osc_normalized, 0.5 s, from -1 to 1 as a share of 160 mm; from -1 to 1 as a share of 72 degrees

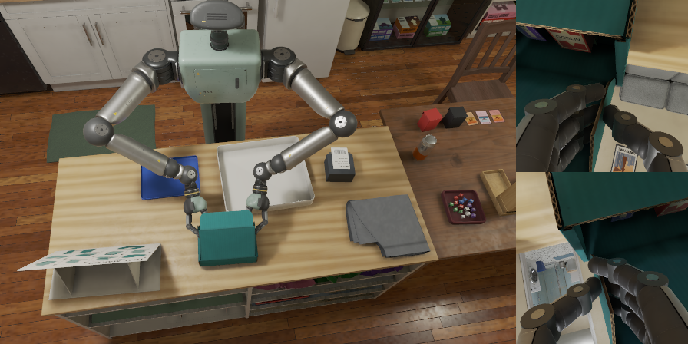R 631 -100 121, 85 19 -49, -11 98 18, 0, tips 0 -8 144, 23 -3 144, 0 8 147, -23 8 147. L 629 105 124, 85 -19 -50, 13 98 -16, 0, tips 0 9 144, 23 -6 147, 0 -7 147, -23 -7 147. Base. Camera 1190 21 1584, -49 7 -87, 7 100 4

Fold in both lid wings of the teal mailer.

[-0.035, -0.011, -0.076, 0.010, -0.087, 0.017, 1.00, 0.000, -0.005, 0.006, 0.000, 0.000, 0.000, 0.000, -0.009, 0.004, 0.000, 0.000, 0.000, -0.033, 0.011, -0.074, -0.010, -0.084, -0.011, 1.00, 0.000, 0.009, 0.004, 0.000, 0.000, 0.000, 0.000, 0.000, 0.000, 0.000, 0.013, -0.008, 0.000, 0.000, 0.000]
